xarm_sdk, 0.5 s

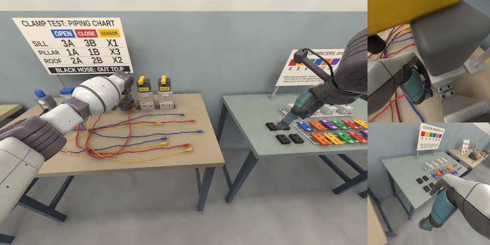R 540 -393 258, 14 17 -98, 50 -86 -7, 60, tips 22 3 153, 21 113 154, 9 54 92. L 999 309 31, 27 -32 -91, 1 -94 34, 0, tips 23 -43 133, 27 -70 136, 9 -56 79. Base. Head -4 40. Camera 227 -6 532, 76 -5 -64, -7 -100 0
right.set_servo_cartesian([540.2, -392.5, 257.7, -175.6, -11.9, 29.0])
right.set_gripper_position(431)
right.move_thumb(21.6, 2.5, 152.8)
right.move_index(21.4, 112.9, 154.5)
right.move_middle(9.0, 53.8, 92.3)
left.set_servo_cartesian([999.0, 309.3, 31.0, 159.7, -14.5, 6.0])
left.set_gripper_position(0)
left.move_thumb(22.8, -43.4, 133.2)
left.move_index(27.0, -70.2, 136.2)
left.move_middle(8.7, -55.6, 79.0)
base.move(0.0, 0.0, 0.0)
head.move(-4.0, 40.0)

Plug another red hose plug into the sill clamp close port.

right.set_servo_cartesian([540.2, -392.3, 257.4, -175.6, -11.9, 29.0])
right.set_gripper_position(434)
right.move_thumb(21.5, 2.6, 152.8)
right.move_index(21.4, 113.1, 154.5)
right.move_middle(9.0, 54.2, 91.9)
left.set_servo_cartesian([980.9, 309.9, 31.4, 159.7, -14.4, 6.1])
left.set_gripper_position(18)
left.move_thumb(22.8, -40.4, 133.3)
left.move_index(26.9, -73.3, 136.3)
left.move_middle(9.2, -55.6, 79.1)
base.move(0.0, 0.1, 0.0)
